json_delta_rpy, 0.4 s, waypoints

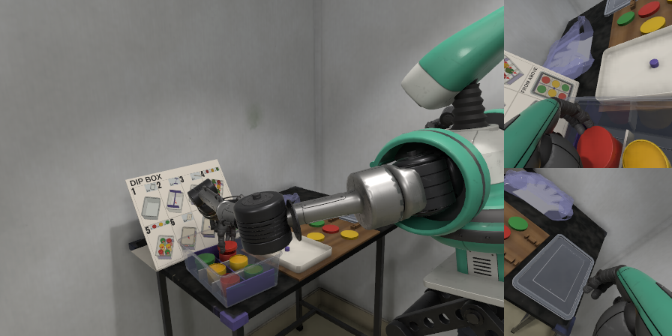R 353 -386 998, 1 -1 -100, 100 1 1, 66, tips 15 6 125, 24 88 126, 6 87 126, -10 40 66, -22 39 60. L 596 280 863, -1 0 -100, -57 82 0, 54, tips 15 -12 124, 24 -81 126, 6 -80 125, -10 -42 56, -22 -42 51. Base. Camera -221 845 1341, 74 -62 -24, -65 -76 -5

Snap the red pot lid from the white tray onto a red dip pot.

{"right": {"position": {"x": -0.1, "y": -0.3, "z": -0.1}, "thumb": {"thumb_x": 0.1, "thumb_y": 0.2, "thumb_z": 0.0}, "index": {"index_x": 0.0, "index_y": -0.2, "index_z": 0.0}, "middle": {"middle_x": 0.0, "middle_y": 0.2, "middle_z": 0.0}, "little": {"little_x": 0.2, "little_y": 0.0, "little_z": 0.1}}, "left": {"position": {"x": 0.1, "y": 0.2, "z": -17.5}, "rotation": {"roll": 0.0, "pitch": -0.2, "yaw": 0.1}, "grip": 0.40, "thumb": {"thumb_x": 0.9, "thumb_y": -12.0, "thumb_z": -0.9}, "index": {"index_x": -0.6, "index_y": 6.7, "index_z": -0.4}, "middle": {"middle_x": -0.1, "middle_y": 4.3, "middle_z": -0.5}, "ring": {"ring_x": -0.5, "ring_y": 0.5, "ring_z": 0.6}, "little": {"little_x": 0.5, "little_y": 0.4, "little_z": 0.3}}, "base": {"forward": 0.0, "left": -0.2, "turn_left": 0.0}}
